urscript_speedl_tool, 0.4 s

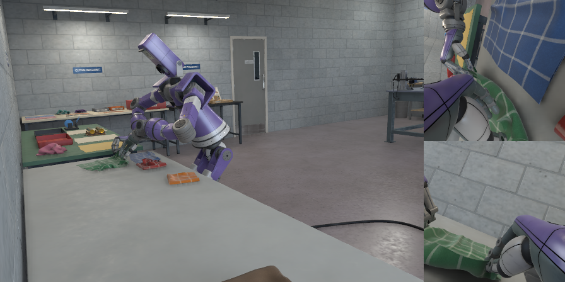R -595 413 2036, -32 74 -59, -66 -62 -43, 0, tips 16 42 125, 23 50 126, 7 48 125, -13 47 122. L -504 413 1870, -54 79 -30, 36 -11 -92, 32, tips 15 -23 125, 21 -70 125, 4 -70 125, -12 -71 121. Base. Camera 1257, -1 18 98, 100 5 0

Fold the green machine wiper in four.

speedl(in_tool([0.000, 0.000, 0.000, 0.00, 0.00, 0.00]), a=5) # right
rq_move(255) # right
set_thumb([0.000, 0.000, 0.000]) # right
set_index([0.000, 0.000, 0.000]) # right
set_middle([0.000, 0.000, 0.000]) # right
set_ring([0.000, 0.000, 0.000]) # right
speedl(in_tool([0.042, 0.013, -0.052, -0.01, -0.06, 0.00]), a=5) # left
rq_move(158) # left
set_thumb([0.000, 0.005, -0.001]) # left
set_index([0.000, -0.005, 0.000]) # left
set_middle([0.000, -0.005, 0.000]) # left
set_ring([0.000, -0.005, 0.000]) # left
set_base([0.000, 0.000, 0.000])
